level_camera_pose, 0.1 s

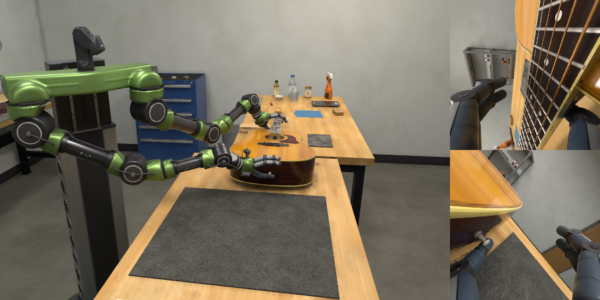R 194 618 1456, 99 10 1, 9 -81 -58, 103, tips 0 -62 145, 12 59 147, -12 59 147. L 307 612 2044, 92 39 2, -39 92 1, 60, tips 0 39 145, 12 -38 147, -12 -37 147. Camera 741, -1 34 94, 100 2 0
R548655614599510501509419442103t500500500i500500500m500500500 L577653761592539502461592501060t500500500i500500500m500500500

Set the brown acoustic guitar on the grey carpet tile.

R548652616600509502508421439104 L577652760592539502461592499045t500494499
